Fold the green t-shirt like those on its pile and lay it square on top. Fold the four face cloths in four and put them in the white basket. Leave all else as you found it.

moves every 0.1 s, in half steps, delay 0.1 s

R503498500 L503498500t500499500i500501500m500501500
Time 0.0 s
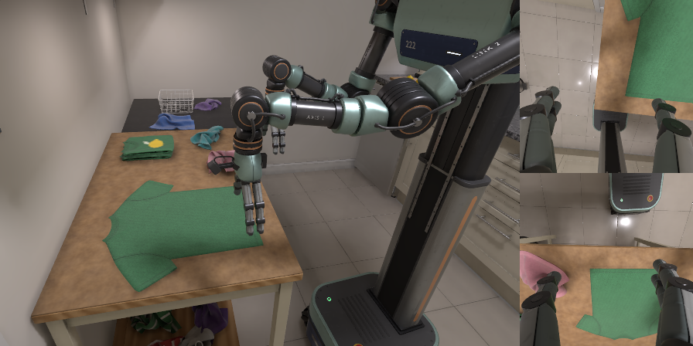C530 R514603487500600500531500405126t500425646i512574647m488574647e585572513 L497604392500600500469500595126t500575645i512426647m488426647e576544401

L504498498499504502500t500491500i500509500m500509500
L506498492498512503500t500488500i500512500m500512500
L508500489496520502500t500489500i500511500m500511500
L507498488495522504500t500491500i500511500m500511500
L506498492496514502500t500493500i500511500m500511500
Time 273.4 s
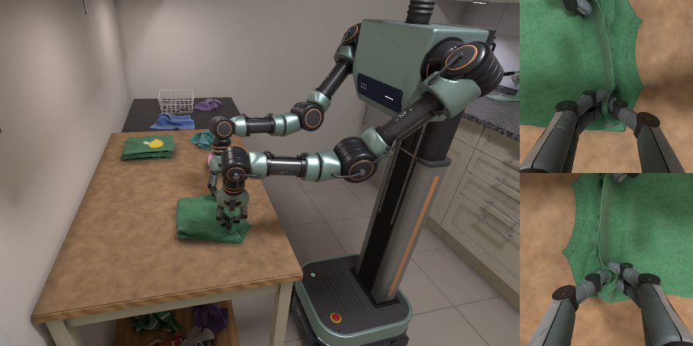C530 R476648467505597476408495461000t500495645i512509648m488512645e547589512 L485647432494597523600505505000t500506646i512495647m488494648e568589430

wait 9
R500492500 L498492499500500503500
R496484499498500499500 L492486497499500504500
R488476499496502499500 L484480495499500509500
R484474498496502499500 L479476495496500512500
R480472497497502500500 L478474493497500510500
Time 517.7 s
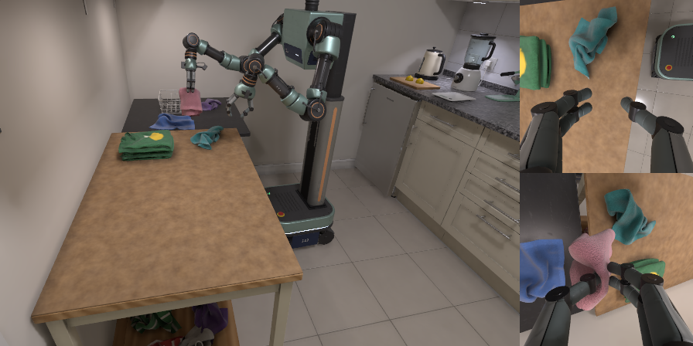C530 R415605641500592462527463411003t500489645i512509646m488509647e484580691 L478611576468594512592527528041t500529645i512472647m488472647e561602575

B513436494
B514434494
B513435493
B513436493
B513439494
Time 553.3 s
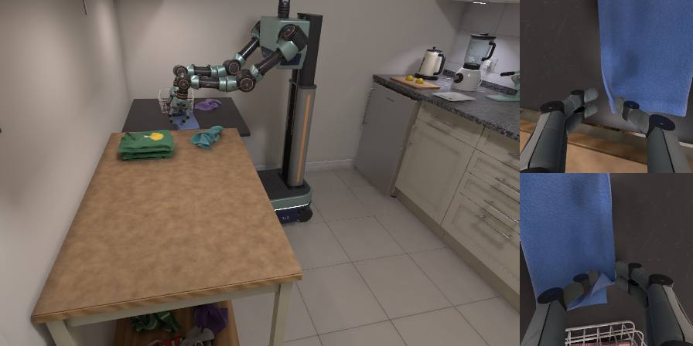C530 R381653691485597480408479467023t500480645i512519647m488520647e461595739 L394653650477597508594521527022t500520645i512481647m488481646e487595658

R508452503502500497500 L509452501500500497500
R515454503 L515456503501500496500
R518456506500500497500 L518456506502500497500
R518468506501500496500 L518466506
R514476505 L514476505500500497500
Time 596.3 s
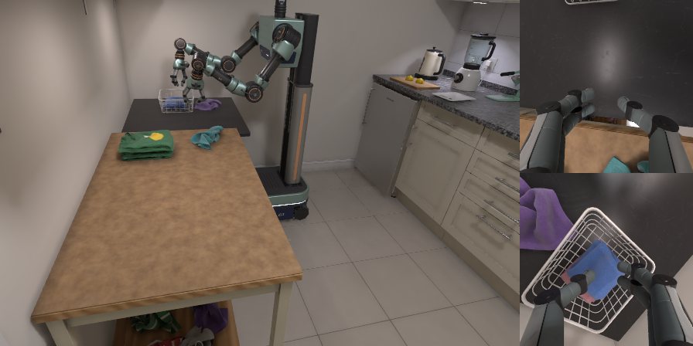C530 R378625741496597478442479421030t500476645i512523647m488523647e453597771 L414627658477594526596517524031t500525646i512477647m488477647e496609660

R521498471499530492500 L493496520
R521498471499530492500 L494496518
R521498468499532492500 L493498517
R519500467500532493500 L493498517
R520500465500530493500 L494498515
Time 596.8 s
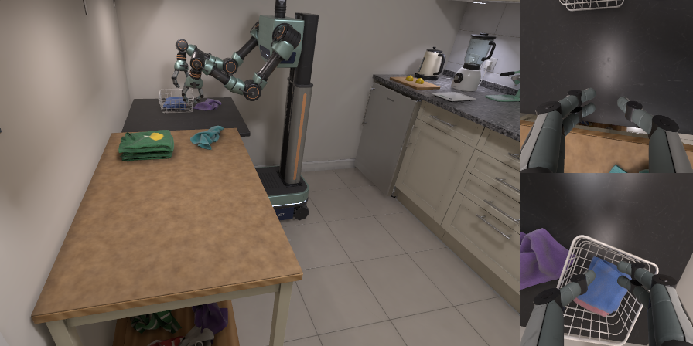C530 R383625732497597478420484442030t500476645i512523647m488523647e456598765 L412626663477594526596517524031t500525646i512477647m488477647e494608665

R520500465499530492500 L495498516
R522502467499530492500 L495498516
R521502468499530492500 L495496516
R517500473499524494500 L498496513
R511500481501516496500 L499498509
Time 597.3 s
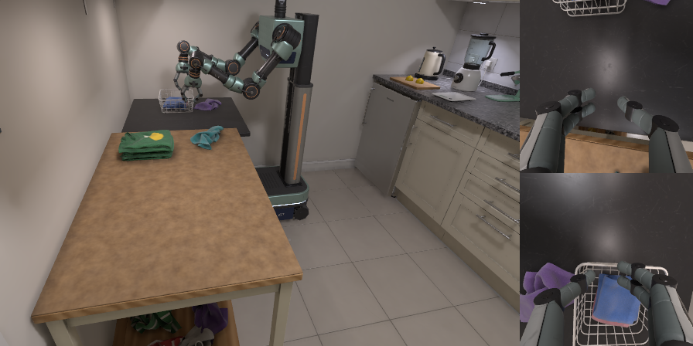C530 R388626723498598478406491468030t500476645i512523647m488523647e460599757 L410626667477594526596517524031t500525646i512477647m488477647e493607669

R507500490500510497500
hold
hold
R502498501
B499500499
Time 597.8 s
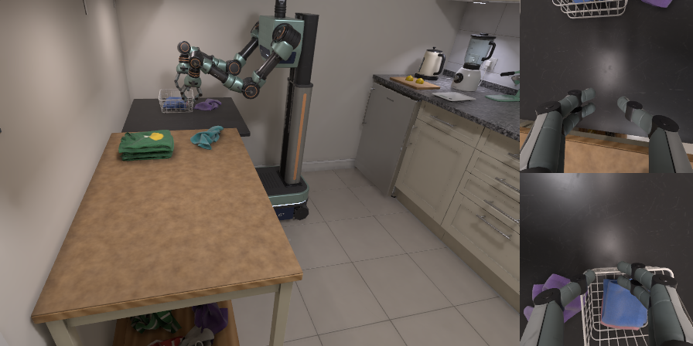C530 R390626720498598478403493476030t500476645i512523647m488523647e461599755 L409626668477594526596517524031t500525646i512477647m488477647e492607670

B493497491
B481493476
B468489459
B458486446
B451484438
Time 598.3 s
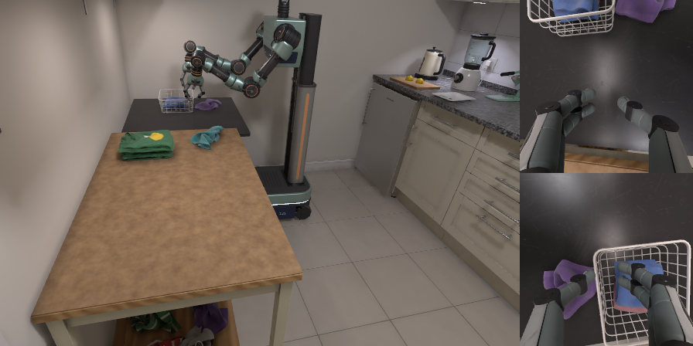C530 R398627739497598479401493485030t500476645i512523647m488523647e470599765 L412627685479594528597517515031t500525646i512477647m488477647e495607678

B447483434
B449484436
L500500497 B455486442
B463489452
B475492468
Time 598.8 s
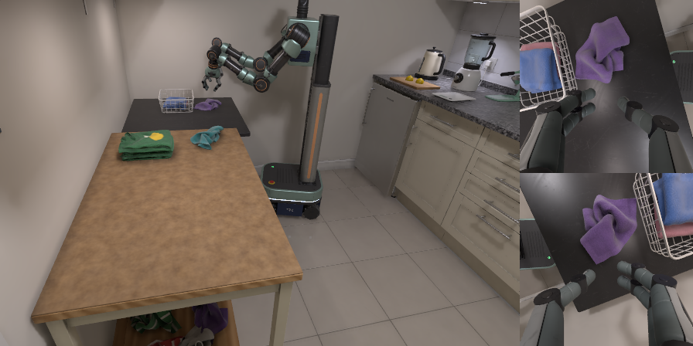C530 R430626787491597480401493509030t500476645i512523647m488523647e505599795 L432626732486594532598518492031t500525646i512477647m488477647e509607704

B489496484
hold
hold
hold
hold
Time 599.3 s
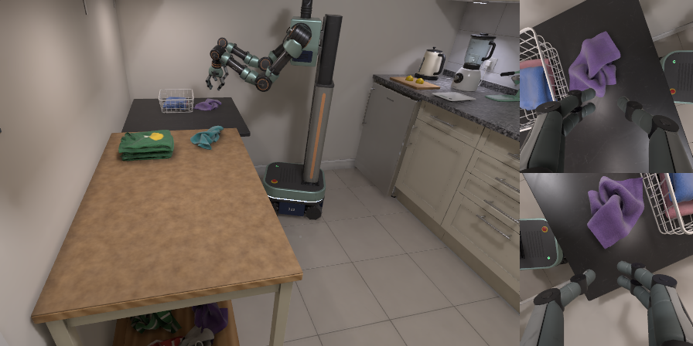C530 R435627794491598480401493513030t500476645i512523647m488523647e515598801 L434627738488594532598517488031t500525646i512477647m488477647e513607710

hold
hold
hold
hold
hold
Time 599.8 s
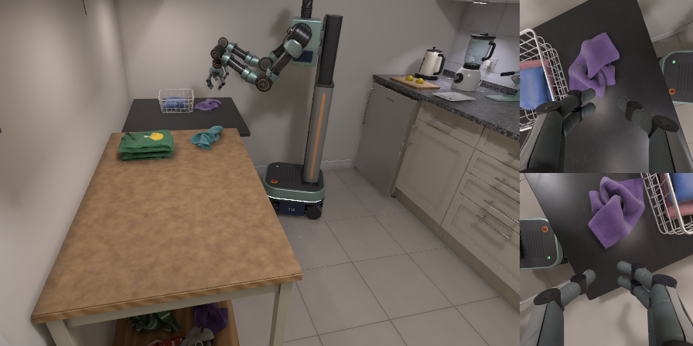C530 R436626794491598480401493513030t500476645i512523647m488523647e515599801 L435626738487594533598517488031t500525646i512477647m488477647e513607710

L497498500498506503500t500498500i500502500m500502500
L493498500494514505500t500490500i500510500m500510500
L486498502490522507500t500496499i500503499m500503499
L480498503489526509500t500487496i500510497m500510497
L478500503487530511500t500495500i500505500m500505500
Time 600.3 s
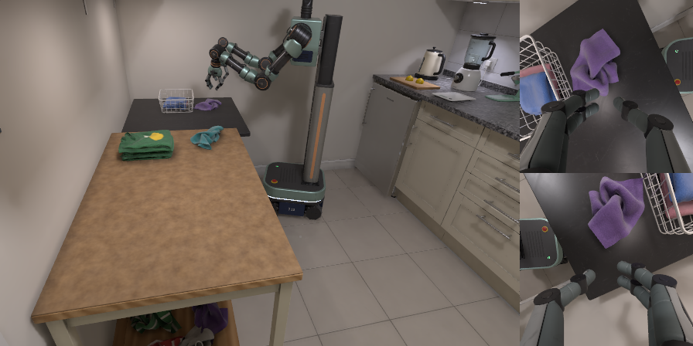C530 R436626794491598480401493513030t500476645i512523647m488523647e515599801 L432627739487595529595520475019t500518645i512482646m488482646e511606711

L478502503485530511500t500497501i500503501m500503501
L478504503485528511500t500500502i500502502m500502502
L479504505487530511500t500494498i500505499m500505499
L479504505487530511500t500484493i500512495m500512495
L478506503487530511500t500501500i500501500m500501500
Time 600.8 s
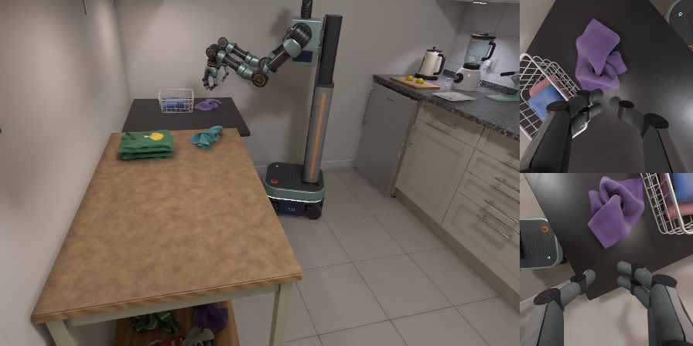C530 R436626794491598480401493513030t500476645i512523647m488523647e515599801 L426628739485597520581524446006t500511644i512489646m488488646e507602714

L476506505486530512500i500497501m500497501
L478506506486530512500t500509504
L477506508487530511500
L477508508486528509500
L477514511485530511500
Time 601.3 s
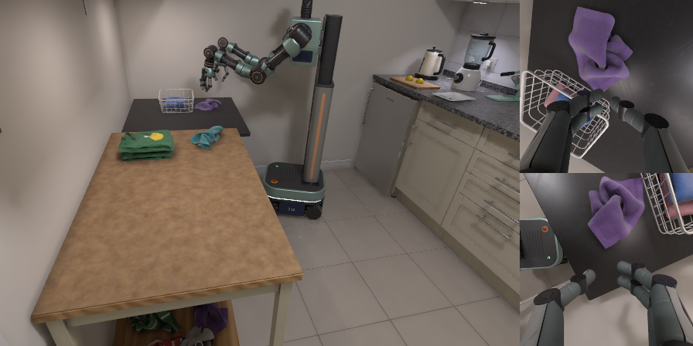C530 R436626794491598480401493513030t500476645i512523647m488523647e515599801 L418631741480597513559522423008t500513645i512488646m488488646e505598717

L476516512487530511500
L476518512487530511500
L476522510486530512500
L478526506486528512500
L482528501489526509500
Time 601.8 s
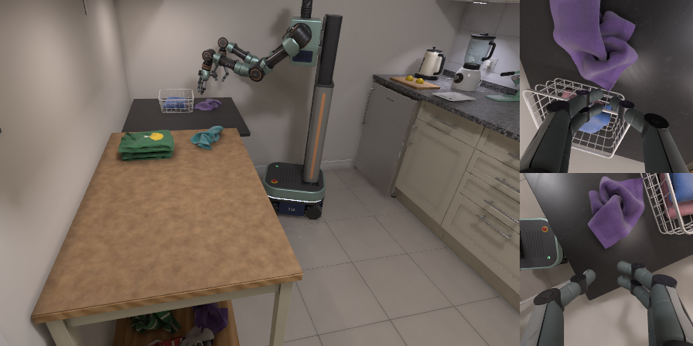C530 R436626794491598480401493513030t500476645i512523647m488523647e515599801 L411636744473596506533515407009t500514646i512488646m488488646e503595720

L484536498494516505500
L486546495
L489552495
L491550496
L494552495
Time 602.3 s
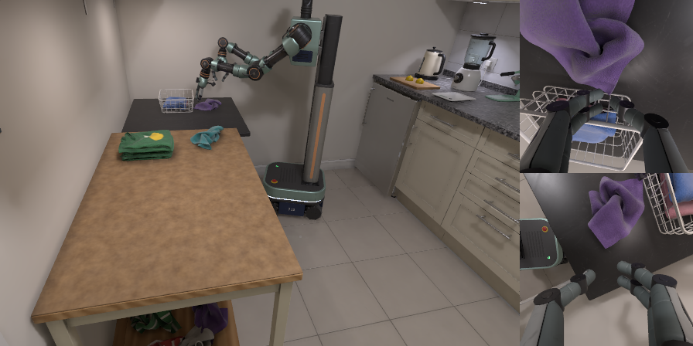C530 R436626794491598480401493513030t500476645i512523647m488523647e515599801 L406649743471596505523512403009t500514646i512488646m488488646e501593718

L494550495
L494540498
L498526499
L503512500
L503500500
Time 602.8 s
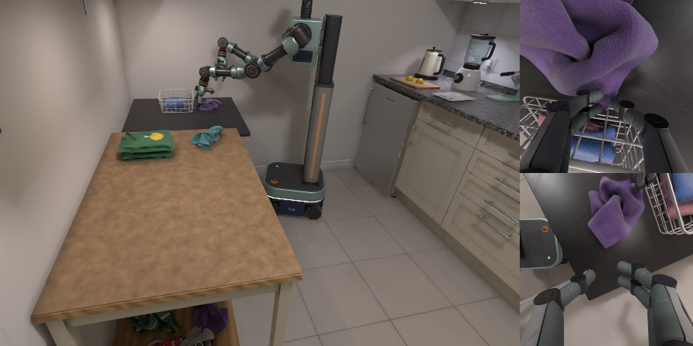C530 R436626794491598480401493513030t500476645i512523647m488523647e515599801 L404660743471596505523512404009t500514646i512488646m488488646e497590716

hold
hold
L503498500
L503502500
L501502498
L501502498
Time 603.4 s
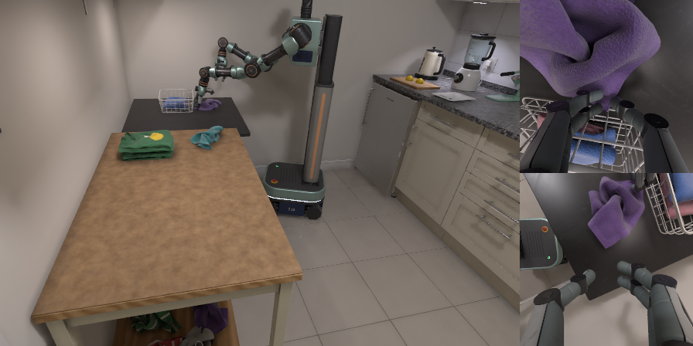C530 R436626794491598480401493513030t500476645i512523647m488523647e515599801 L404661743471596505523512404009t500514646i512488646m488488646e496589716

L501502498
L503502500
L503502500
L503504500
Li500499501
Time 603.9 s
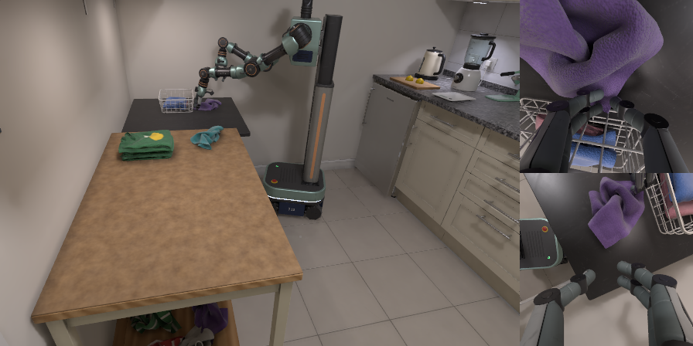C530 R436626794491598480401493513030t500476645i512523647m488523647e515599801 L404662743471595505523512404008t500514646i512488646m488488646e495588716

hold
hold
L505502496i500498501
L510504490i500497502
L517504483
L525506476
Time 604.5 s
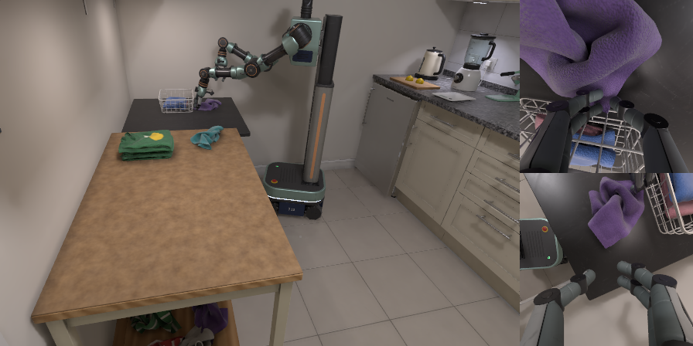C530 R436626794491598480401493513030t500476645i512523647m488523647e515599801 L404662742470595505523513404009t500513645i512487647m488488646e496589716

L526510472
L524510471
L522512469i500502500
L522514467
L523514465i500503499
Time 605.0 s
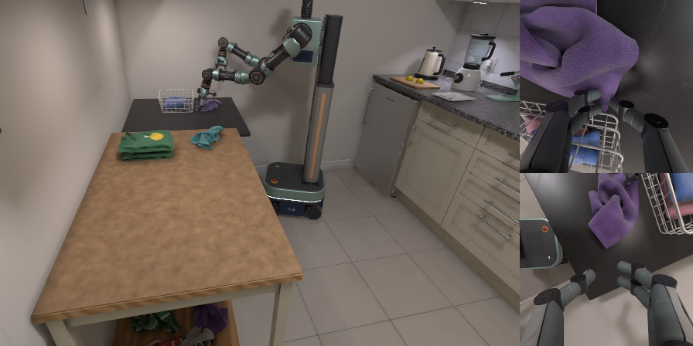C530 R436626794491598480401493513030t500476645i512523647m488523647e515599801 L409662736470595506523513404010t500513645i512484648m488488646e503598713

L523514465i500504499
L523514465i500505499
L522514467498496499500
L522514467497494498500i500505499
L522514464497494498500
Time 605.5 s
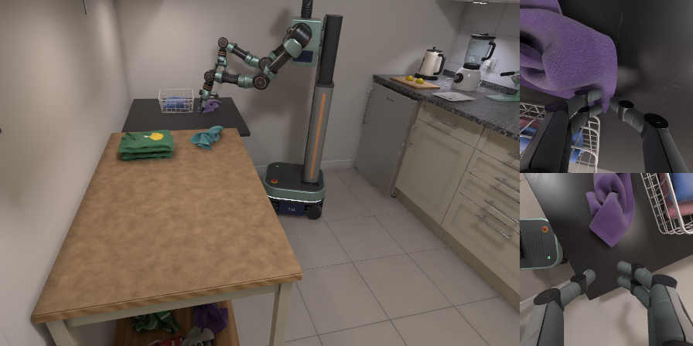C530 R436626794491598480401493513030t500476645i512523647m488523647e515599801 L413662728469595506525514404009t500513645i512486647m488488646e509604709

L520514465497492498500t500501500i500505500
L520514465497492498500
L520514463498492499500
L520514463498492499500i500504500
L522514464497492498500t500501500
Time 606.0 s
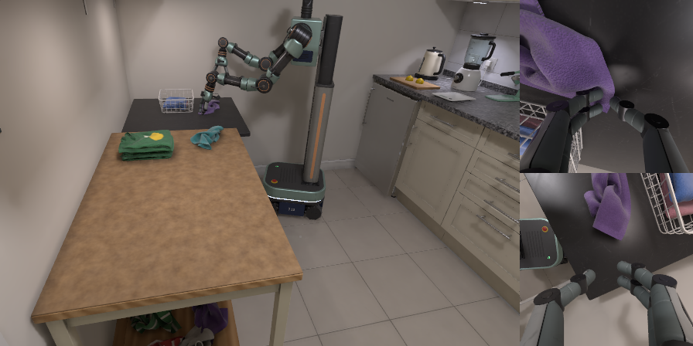C530 R436626794491598480401493513030t500476645i512523647m488523647e515599801 L417662719469595503532514406009t500513645i512488646m488488646e513608705

L519514464497494498500t500501500
L519514464498494496500t500501501
L520514463498494496500i500503501
L516514467497494498500
L514512473498494499500
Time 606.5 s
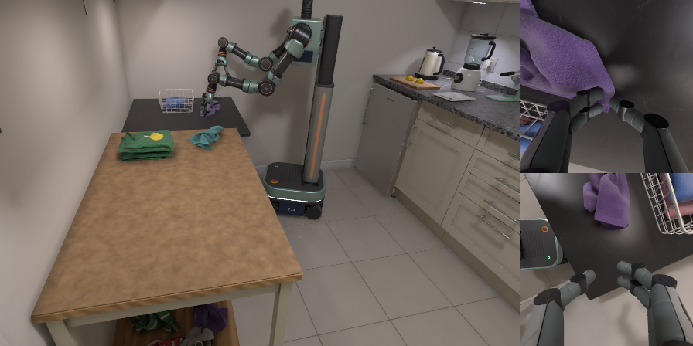C530 R436626794491598480401493513030t500476645i512523647m488523647e515599801 L420662711469595501538513408008t500513645i512488646m488488646e517611700

L511514481
L508514489
hold
L508514493497500498500
hold
L509512491i500502499
L512510484
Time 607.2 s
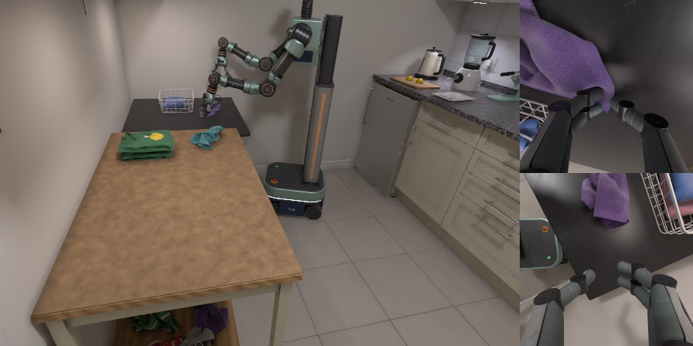C530 R436626794491598480401493513030t500476645i512523647m488523647e515599801 L421662709469595501539514409009t500514646i512488647m488488646e518612698

L514510473497498498500
L515508466t500501500
L514506461498496499500t500501500
L513506458
L514508461498498499500
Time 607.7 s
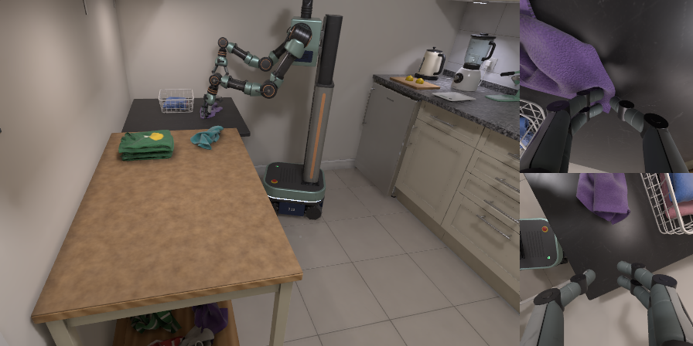C530 R436626794491598480401493513030t500476645i512523647m488523647e515599801 L423662702469595500541513410009t500513646i512488646m488488646e520613693

L512508459498498499500
L512506459498496499500i500501501
L513506458i500500501
L512506459498498499500
L511508458498498499500
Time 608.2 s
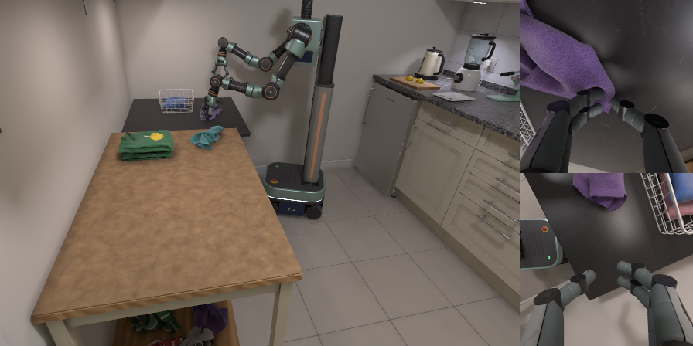C530 R436626794491598480401493513030t500476645i512523647m488523647e515599801 L426662692469595499543513411009t500514645i512488647m488488646e522614685

L510506460498498499500
L510506460498496499500
L510506460
L510506460
L511506458
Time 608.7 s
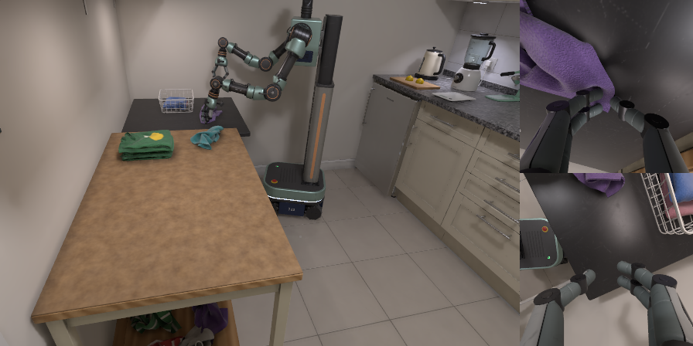C530 R436626794491598480401493513030t500476645i512523647m488523647e515599801 L427662682469595498546513412009t500514645i512487647m488488646e524614677

L511504458
L511504458
L510506460
L509504464
L509504474
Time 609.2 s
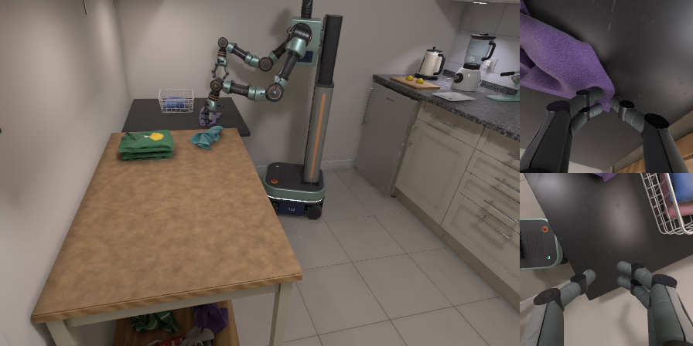C530 R436626794491598480401493513030t500476645i512523647m488523647e515599801 L429662671469595498546513412009t500514645i512487647m488488646e526612668

L507506483
hold
hold
hold
hold
L507492498501496498500t500508500i500492500m500491500
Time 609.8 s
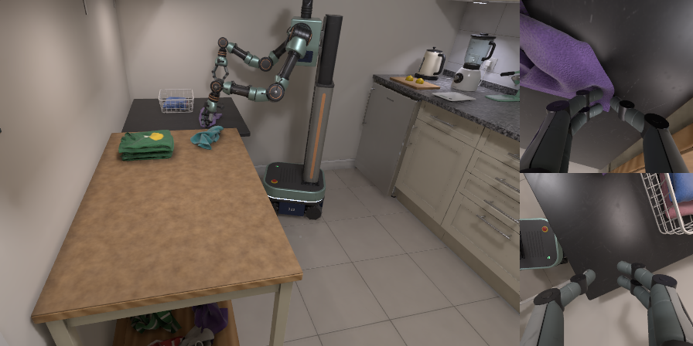C530 R436626794491598480401493513030t500476645i512523647m488523647e515599801 L429662668469595498546513412009t500514645i512487647m488488646e527611665

L507476498502492497500t500511500i500488499m500489500
L504460501505486496500i500487499
L505448504508478496500i500493500
L503452502510472493500i500498500
L499464502510470493500
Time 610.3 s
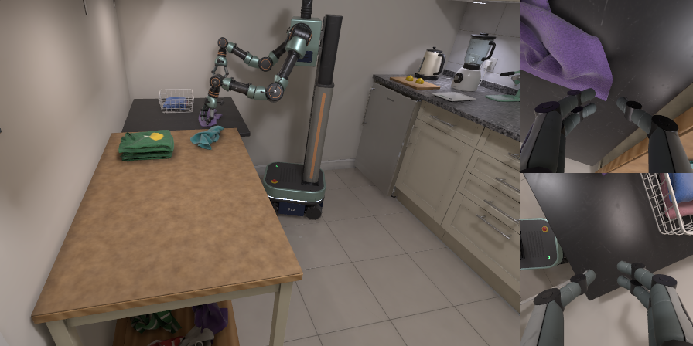C530 R436626794491598480401493513030t500476645i512523647m488523647e515599801 L430655667472596499555515418031t500524646i512476646m488478646e526610663

L497474500512470494500i500501500
L496476502512468494500
L496478502513468492500
L495480504513468492500
L496484502510468493500
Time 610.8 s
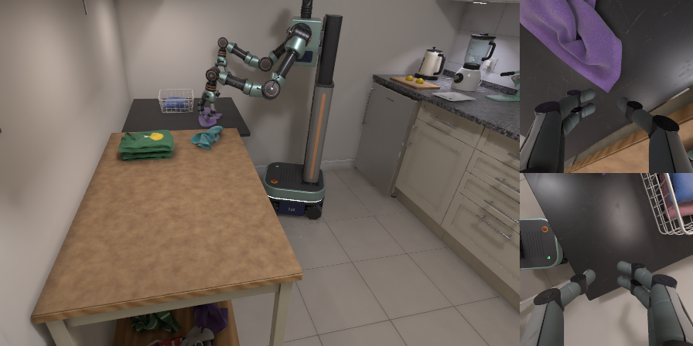C530 R436626794491598480401493513030t500476645i512523647m488523647e515599801 L429647668479598503578518440031t500525646i512476646m488477646e520607662

L494486501510470493500
L494488501512470494500
L494488501512468494500
L496490502512468494500
L496490502512470494500
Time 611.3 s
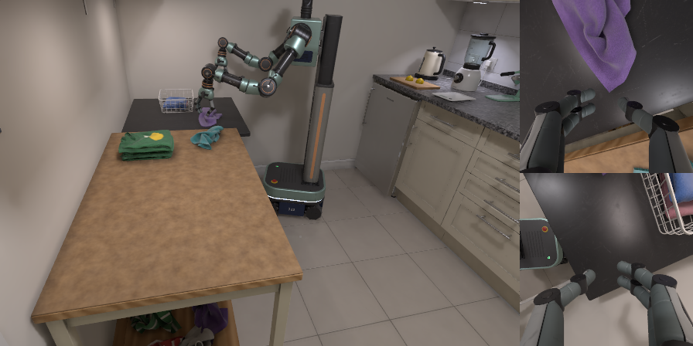C530 R436626794491598480401493513030t500476645i512523647m488523647e515599801 L427644668484598508593517469031t500525646i512476646m488477646e515604662

L496490502512470494500
L494490501512468494500
L494492501510468493500
L493492502511470491500
L495494504513470492500
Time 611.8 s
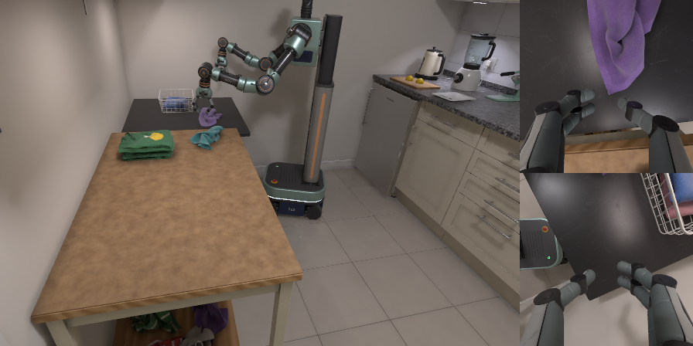C530 R436626794491598480401493513030t500476645i512523647m488523647e515599801 L426642668487598515599513499031t500525646i512476646m488477646e511601661

L496496502512470494500
L496494502510474497500
L496496502507482498500
L499498502504490498500
hold
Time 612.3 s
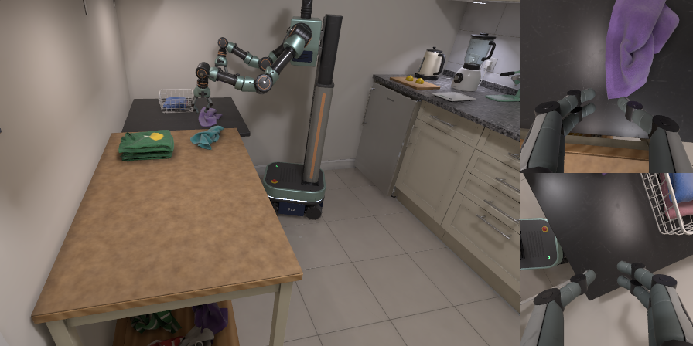C530 R436626794491598480401493513030t500476645i512523647m488523647e515599801 L424642669488597522597506525031t500525646i512476646m488477646e509599661

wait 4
L503498502
hold
L503496502
L503496502
hold
hold
L501498506 B500500501
L502498511500502500500 B501501503
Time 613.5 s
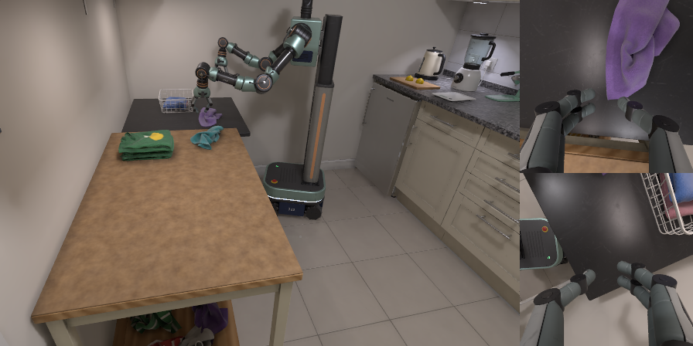C530 R436626794491598480401493513030t500476645i512523647m488523647e515599801 L424642669488597522596506526031t500525646i512476646m488477646e509599661

L501496518 B502502505
L499496522500504500500 B503503507
L497498528 B503504509
L498498533499504502500 B504505512
L498498540499506502500 B504506514
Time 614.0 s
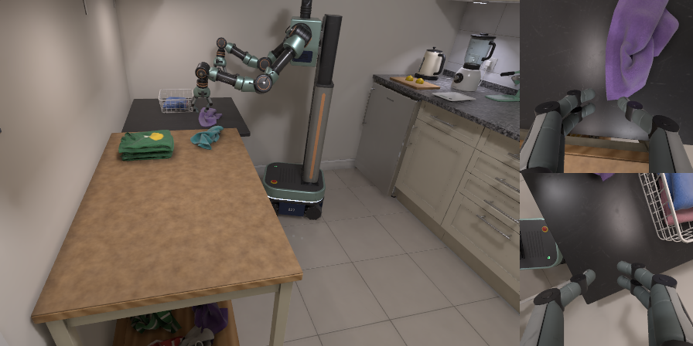C530 R433626790491598480401493511030t500476645i512523647m488523647e513599798 L424642669489597522596505526031t500525646i512476646m488477646e509599661

L498498543500506500500 B505506515
L496498549500506500500 B505507516
L495496554500508500500 B506507518
L498496558500508500500 B506508519
L498498558500508500500 B507508520
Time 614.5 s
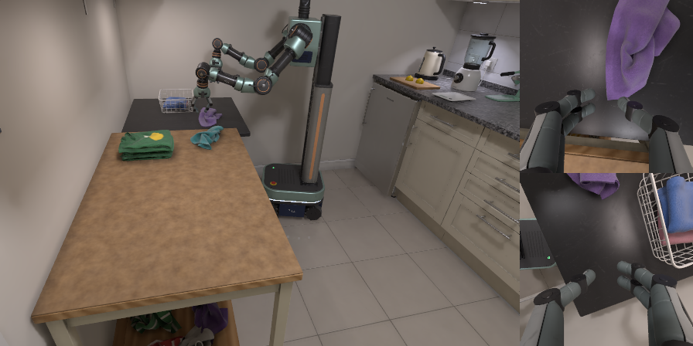C530 R428626777492598480400493505030t500476645i512523647m488523647e507599791 L424642669488597522596506526031t500525646i512476646m488477646e508601662

L497498562500508500500 B507509521
L496498566500510500500 B507509523
L495498568500510500500 B507510523
L495498568500508500500 B508510524
L495496568500508500500 B508510524
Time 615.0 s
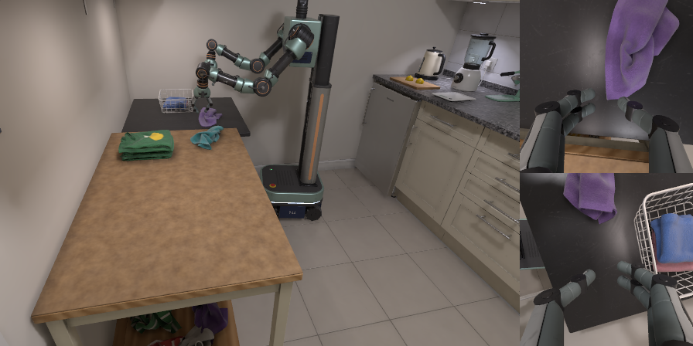C530 R422626760494598479400493497030t500476645i512523647m488523647e499599780 L424642669489597522596506526031t500525646i512476646m488477646e508603664

L495498568500510500500 B508509524
L496498569500510500500 B508509523
L498498568500510500500 B507510523
L496498564500508500500 B507510522
L496498559500508500500 B507509521
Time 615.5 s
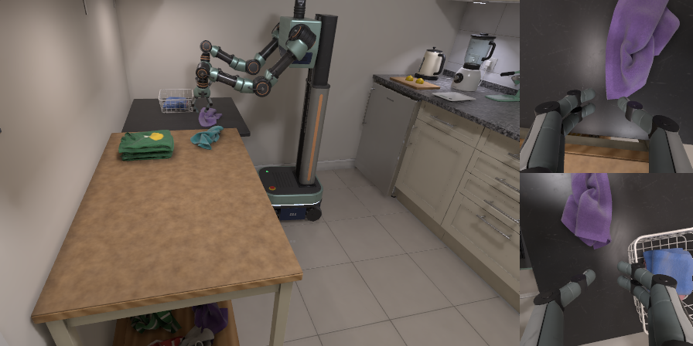C530 R417626741496598479401493487030t500476645i512523647m488523647e492599767 L424642669489597521596506526031t500525646i512476646m488477646e508603666

L495496561500508500500 B507508521
L495498558500508500500 B506508520
L495498554500508500500 B506507518
L497496548499506502500 B506507517
L498496543499506502500 B505506515
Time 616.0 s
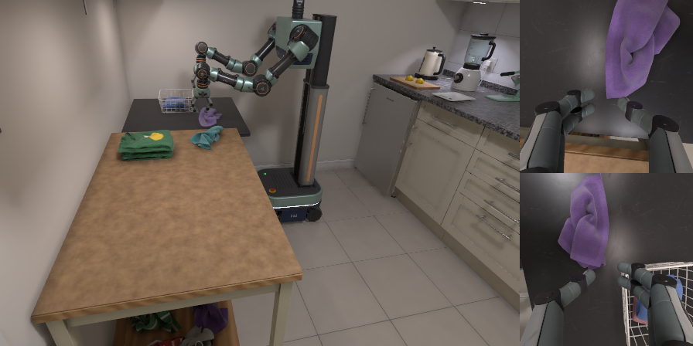C530 R414626724498598478402493480030t500476645i512523647m488523647e487599756 L424642668489597522596505526031t500525646i512476646m488477646e508602668

L499498539502506501500 B504506513
L500498534 B504505512
L499498529500504500500 B504504510
L499498522 B503503508
L500498517 B501502506
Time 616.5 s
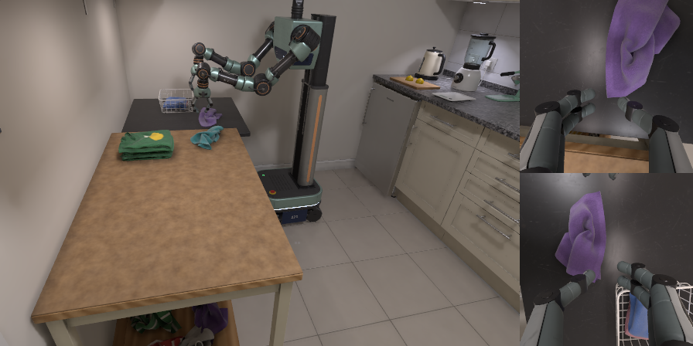C530 R413626713499598478403493475030t500476645i512523647m488523647e484599749 L424642668488597522596506526031t500525646i512476646m488477646e508601668

L502498511 B501501503
hold
hold
hold
L500498500500502500500
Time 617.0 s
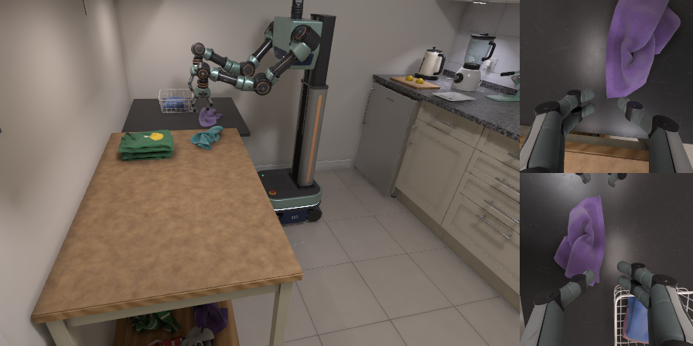C530 R412626711499598478404493474030t500476645i512523647m488523647e483599747 L424642668488597521596506527031t500525646i512476646m488477646e508601668

hold
L503496500
hold
hold
hold
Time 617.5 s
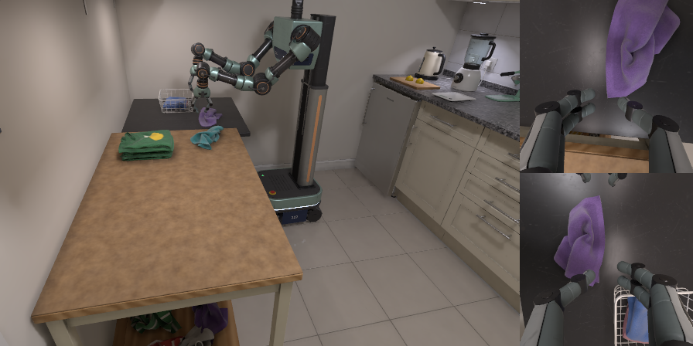C530 R412626711499598478404493474030t500476645i512523647m488523647e483599747 L424642668488597521596506526031t500525646i512476646m488477646e508600668

R505506494497500500500t500502500i500498500m500498500 L503500502502500501500t500498500i500501500m500501500
R507518483496502499500t500506499i500495499m500496499 L505502504503500502500t500493498i500504499m500504499
R512530474494504498500t500502500i500498500m500498500 L509508504505498504500t500497499i500501500m500501500
R512540469491504499500t500499500i500501500m500500501 L511512505506498502500t500493498i500505499m500505499
R512544469490504500500i500502500m500501500 L508518506506498502500t500503501i500500501m500499501
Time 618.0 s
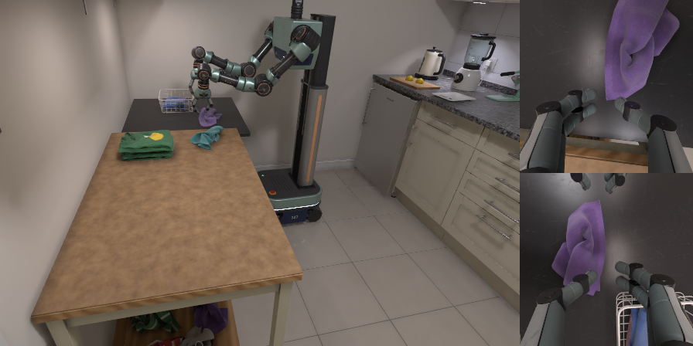C530 R414632706499597475403493476024t500479645i512520646m488521646e485600747 L425643669487596524596506527025t500520644i512478646m488479646e510602668

R512548474490504500500t500498500i500501500m500501500 L506520505506498505500
R509550481490506500500 L508524503506498505500
R509554487488506499500 L506526502506500505500i500499500
R506556495 L503530502505500504500
R504556501 L503534502
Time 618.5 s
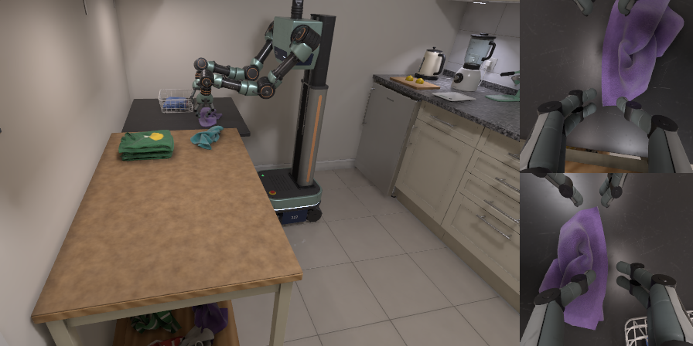C530 R416646700499594466402492481028t500477645i512522646m488522646e490604747 L426650670483594530596508528028t500523645i512478647m488478647e513605667

R506556502 L502540501
R509552501 L503540500
R508542503 L503534500
R506530502 L503526500
R503514502
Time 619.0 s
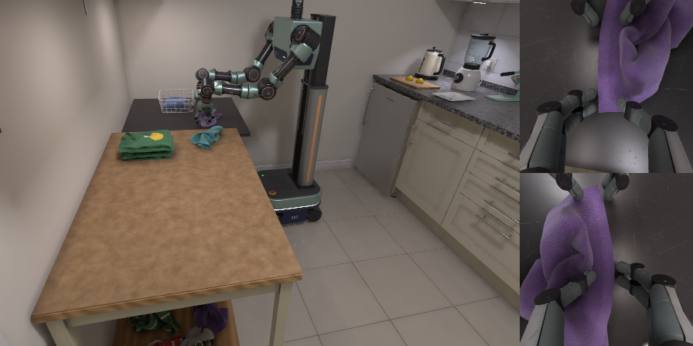C530 R417660701499594465402492481028t500477645i512522646m488522647e492606750 L426660670483594530595508529028t500523645i512478647m488478647e515606666

L502502501
hold
Rt500500501
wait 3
L500498500
Rt500499500
hold
